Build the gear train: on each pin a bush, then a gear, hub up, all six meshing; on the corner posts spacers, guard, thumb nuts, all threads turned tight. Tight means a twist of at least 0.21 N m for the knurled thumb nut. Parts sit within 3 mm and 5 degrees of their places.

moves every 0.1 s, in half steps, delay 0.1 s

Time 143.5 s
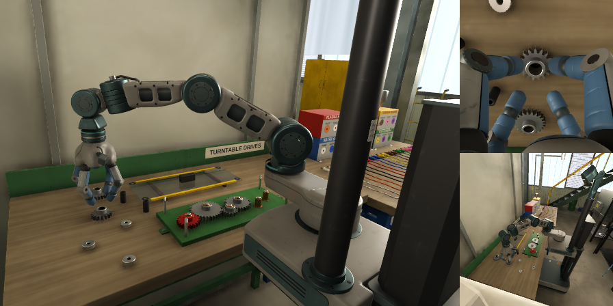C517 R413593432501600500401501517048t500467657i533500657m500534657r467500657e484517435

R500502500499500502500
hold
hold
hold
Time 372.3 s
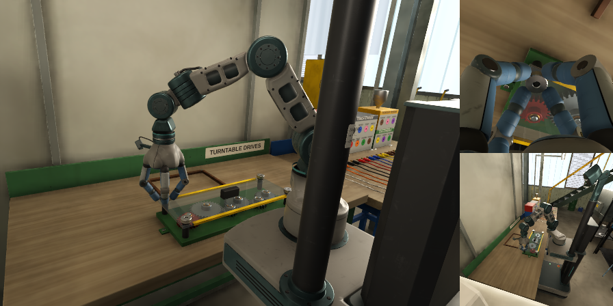C517 R459592435500600499596500527028t500477657i523500657m500524657r476500657e523493435

R500500500500402500500t500492500i508500500m500507500
R501500498500392500500r497500500
R498500499502390501500r499500500
R500500500500390500500m500500501
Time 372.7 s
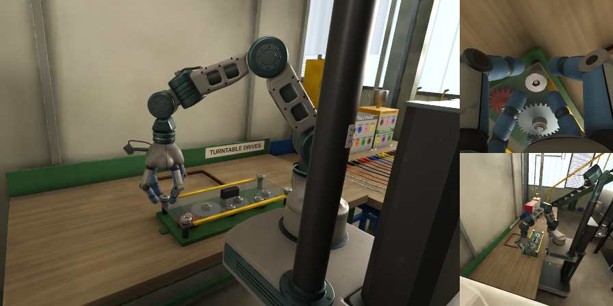C517 R459591435500600500558500582046t500467657i532500657m500533657r468500657e523493435

R502500501500392500500
R500500500500392500500
R500500500500390500500e503502500
R500500500500390500500
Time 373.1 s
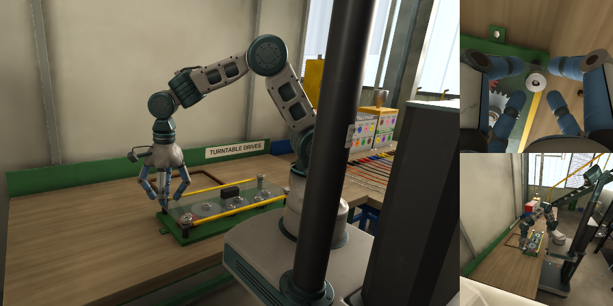C517 R459591435500600500483500599047t500467657i532500657m500533658r468500657e523492435

R500500500500392500500
R498498499500392500500
R500500500500390500500
R502500501500390500500
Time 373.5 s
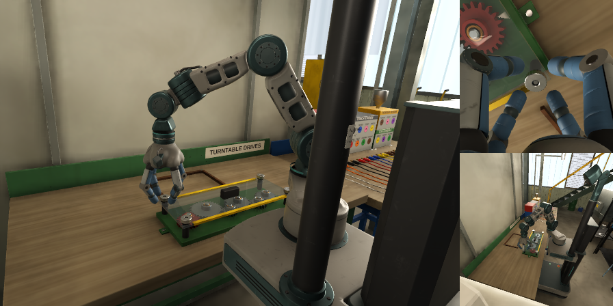C517 R459591435500600500419500558047t500467657i532500657m500533658r468500657e523492435

R500500500500390500500
R498500499500392500500e503502500
R500500500500392500500
R502500501500390500500
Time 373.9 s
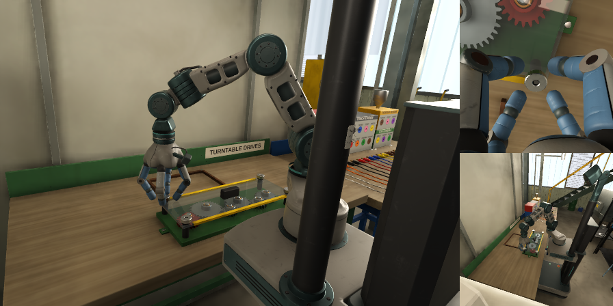C517 R459592435500600499401500484047t500467657i532500657m500533658r468500657e523492435

R500498500502390501500
R500500500502390501500
R501500498500392500500
R500500500500392500500
